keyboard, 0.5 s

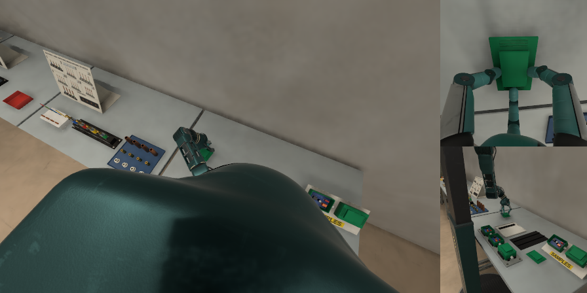R -120 819 372, -4 100 3, -91 -3 -42, 47, tips 0 -34 152, 31 18 152, -22 13 150. Base. Camera 859, 0 90 43, 100 0 0

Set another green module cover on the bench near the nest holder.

> r4 x14 thumb 0 -1 0 index 1 2 1 middle -3 1 1
